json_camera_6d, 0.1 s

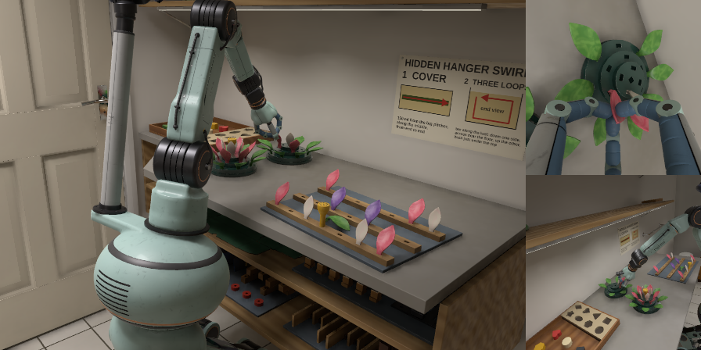R 44 -140 1684, 39 68 62, 91 -15 -39, 4, tips 0 -10 132, 10 6 133, -8 4 132. Base. Camera 499, 2 -95 -32
{"arm": {"position": [0.044, -0.140, 1.684], "rotation": [0.172, -0.718, 0.675, 0.906, -0.153, -0.394], "gripper": 0.004, "thumb": [0.000, -0.010, 0.132], "index": [0.010, 0.006, 0.133], "middle": [-0.008, 0.004, 0.132]}, "base": [0.000, 0.000, 0.000]}

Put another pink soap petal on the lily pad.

{"arm": {"position": [0.044, -0.137, 1.684], "rotation": [0.178, -0.727, 0.663, 0.906, -0.143, -0.399], "gripper": 0.000, "thumb": [0.000, -0.007, 0.130], "index": [0.002, 0.000, 0.126], "middle": [-0.004, 0.006, 0.130]}, "base": [0.000, 0.000, 0.000]}
